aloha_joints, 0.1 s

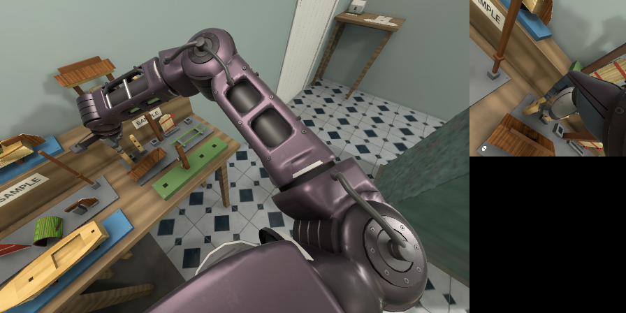R joints 106 3 -117 79 78 -45 62, 569 124 895, -1 0 -100, 90 44 0, 3, tips 12 28 104, 13 50 106, 6 37 59, -8 34 53, -17 33 47. Torso joints 573. Base. Camera 114 -38 1284, 50 -30 -81, -51 -86 0
[1.852, 0.045, -2.036, 1.376, 1.360, -0.793, 1.075, 0.04, 0.012, 0.028, 0.104, 0.013, 0.050, 0.106, 0.006, 0.037, 0.059, -0.008, 0.034, 0.053, -0.017, 0.033, 0.047, 0.573, 0.000, 0.000, 0.000]

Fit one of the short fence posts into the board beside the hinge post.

[1.852, 0.045, -2.036, 1.376, 1.360, -0.792, 1.076, 0.00, 0.013, 0.037, 0.102, 0.014, 0.041, 0.104, 0.005, 0.037, 0.057, -0.008, 0.034, 0.052, -0.017, 0.032, 0.046, 0.573, 0.000, 0.000, 0.000]
